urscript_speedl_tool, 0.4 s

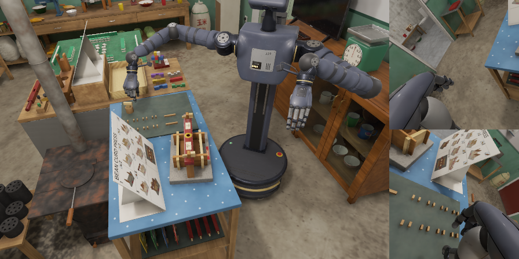R -379 807 1233, -1 100 2, -11 2 -99, 22, tips 15 21 124, 15 73 125, 7 43 74, -10 40 66, -21 39 59. L 358 660 806, 0 100 0, 38 0 93, 96, tips 15 12 123, 21 -106 124, 4 -106 125, -13 -107 122, -28 -104 102. Base. Camera 957, -3 65 75, 100 5 0

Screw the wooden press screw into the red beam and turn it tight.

speedl(in_tool([-0.180, -0.096, 0.064, -0.07, 0.00, 0.06]), a=5) # right
rq_move(197) # right
set_thumb([0.000, 0.000, 0.000]) # right
set_index([0.000, 0.000, 0.000]) # right
set_middle([0.000, 0.000, 0.000]) # right
set_ring([0.000, 0.000, 0.000]) # right
set_little([0.000, 0.000, 0.000]) # right
speedl(in_tool([0.000, 0.000, 0.000, 0.00, 0.00, 0.00]), a=5) # left
rq_move(0) # left
set_thumb([0.000, 0.000, 0.000]) # left
set_index([0.000, 0.000, 0.000]) # left
set_middle([0.000, 0.000, 0.000]) # left
set_ring([0.000, 0.000, 0.000]) # left
set_little([0.000, 0.000, 0.000]) # left
set_base([0.000, 0.000, 0.000])
